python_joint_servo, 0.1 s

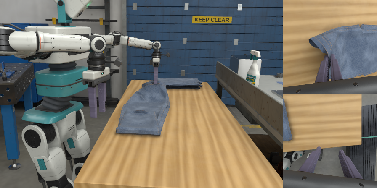R joints 111 65 -109 117 -82 87 50, 399 -301 188, 0 0 -100, 0 -100 0, 58. L joints 103 87 -112 73 -73 82 -2, 386 583 122, 6 -23 -97, 24 -94 24, 6. Torso joints 391. Base. Camera 861 -1160 517, -31 92 -26, 95 32 1
right.servo_j([1.939, 1.141, -1.899, 2.035, -1.436, 1.512, 0.868])
right.gripper.move(0.058)
left.servo_j([1.804, 1.512, -1.963, 1.269, -1.268, 1.426, -0.039])
left.gripper.move(0.006)
torso.move(0.391)
base.move(0.000, 0.000, 0.000)

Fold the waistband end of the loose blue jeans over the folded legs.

right.servo_j([1.939, 1.142, -1.900, 2.036, -1.437, 1.511, 0.868])
left.servo_j([1.811, 1.515, -1.955, 1.278, -1.274, 1.436, -0.029])
left.gripper.move(0.004)
